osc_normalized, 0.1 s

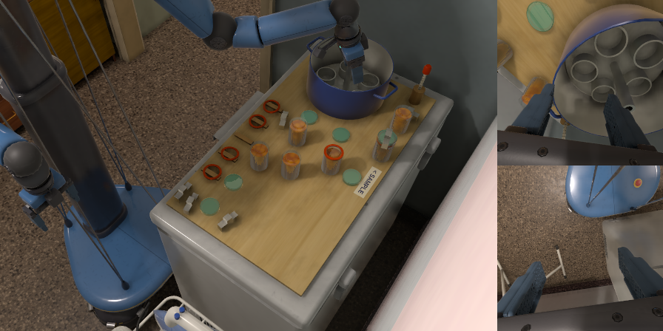R 174 -216 953, 0 0 -100, 0 100 0, 94. L 562 575 1037, 18 21 -96, -75 66 1, 65. Base. Camera 922 -406 2000, -35 46 -82, 81 59 -1

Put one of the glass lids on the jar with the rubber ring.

[0.000, 0.000, 0.000, 0.000, 0.000, 0.000, -1.00, 0.059, -0.134, -0.025, -0.008, 0.005, 0.007, -0.39, 0.000, 0.000, 0.000]
